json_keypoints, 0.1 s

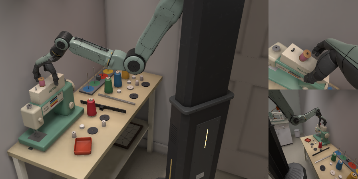R 482 495 299, 0 0 -100, 80 59 0, 89, tips 19 2 149, 30 110 150, 8 109 150, -13 48 79. Base. Camera -918 764 1102, 74 -41 -54, -48 -88 0
{"arm": {"points": [482.5, 494.8, 419.1, 438.3, 462.3, 299.3, 525.9, 526.9, 298.9], "thumb": [19.2, 1.8, 149.1], "index": [30.4, 110.5, 149.8], "middle": [8.4, 108.9, 149.8], "ring": [-13.4, 48.2, 79.3]}, "base": [0.0, 0.0, 0.000]}

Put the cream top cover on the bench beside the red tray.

{"arm": {"points": [482.4, 494.7, 401.9, 440.2, 463.9, 282.0, 524.1, 525.7, 281.9], "thumb": [19.2, 4.8, 150.1], "index": [30.4, 104.5, 150.8], "middle": [8.4, 103.9, 149.8], "ring": [-13.4, 48.2, 78.4]}, "base": [0.1, 0.0, 0.000]}
